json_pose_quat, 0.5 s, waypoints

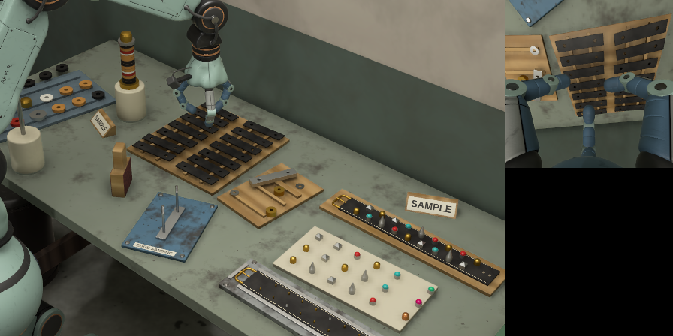R 435 -191 143, -1 1 -100, 63 77 0, 49, tips 0 -36 138, 27 15 133, -26 15 133. Base. Camera -756 -1235 1133, 65 49 -58, 62 -78 2
{"arm": {"position": [0.435, -0.191, 0.143], "rotation": [0.004, -0.337, -0.942, -0.002], "gripper": 0.049, "thumb": [0.000, -0.036, 0.138], "index": [0.027, 0.015, 0.133], "middle": [-0.026, 0.015, 0.133]}, "base": [0.000, 0.000, 0.000]}

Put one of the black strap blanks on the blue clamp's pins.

{"arm": {"position": [0.423, -0.195, 0.114], "rotation": [0.005, -0.460, -0.888, -0.001], "gripper": 0.042, "thumb": [0.000, -0.029, 0.133], "index": [0.025, 0.014, 0.132], "middle": [-0.024, 0.014, 0.132]}}
